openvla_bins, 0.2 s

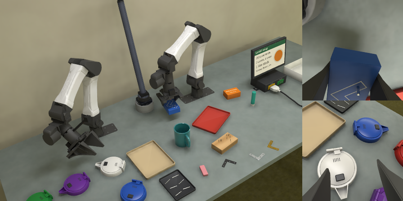R -223 202 1391, 72 69 1, -27 30 -91, 75. L 89 8 1732, 15 86 49, 94 -28 21, 62. Camera 1086, -7 -81 -58

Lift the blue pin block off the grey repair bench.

128 128 128 128 128 128 255 132 131 118 131 152 141 176
